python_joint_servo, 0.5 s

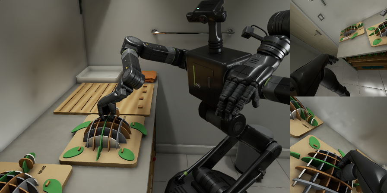R joints 116 6 -108 83 70 -90 112, 587 -14 888, 5 -3 -100, 82 -57 6, 0, tips 15 40 124, 17 55 125, 6 44 69, -10 40 61, -22 40 55. L joints 25 95 31 103 97 -98 16, 378 472 1109, 0 0 -100, -100 0 0, 96, tips 15 12 123, 21 -106 124, 4 -106 125, -13 -107 122, -28 -104 102. Torso joints 180. Base. Camera 818 863 1362, -39 -84 -38, -90 43 -1
right.servo_j([2.028, 0.110, -1.878, 1.456, 1.227, -1.578, 1.950])
right.gripper.move(0.000)
right.move_thumb(0.015, 0.040, 0.124)
right.move_index(0.017, 0.055, 0.125)
right.move_middle(0.006, 0.044, 0.069)
right.move_ring(-0.010, 0.040, 0.061)
right.move_little(-0.022, 0.040, 0.055)
left.servo_j([0.437, 1.667, 0.534, 1.800, 1.695, -1.703, 0.279])
left.gripper.move(0.096)
left.move_thumb(0.015, 0.012, 0.123)
left.move_index(0.021, -0.106, 0.124)
left.move_middle(0.004, -0.106, 0.125)
left.move_ring(-0.013, -0.107, 0.122)
left.move_little(-0.028, -0.104, 0.102)
torso.move(0.180)
base.move(0.000, 0.000, 0.000)

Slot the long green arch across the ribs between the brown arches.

right.servo_j([2.028, 0.113, -1.878, 1.459, 1.226, -1.578, 1.950])
right.move_thumb(0.015, 0.037, 0.124)
right.move_index(0.016, 0.058, 0.126)
right.move_middle(0.006, 0.044, 0.068)
right.move_ring(-0.010, 0.041, 0.061)
left.servo_j([0.438, 1.667, 0.534, 1.800, 1.695, -1.704, 0.279])
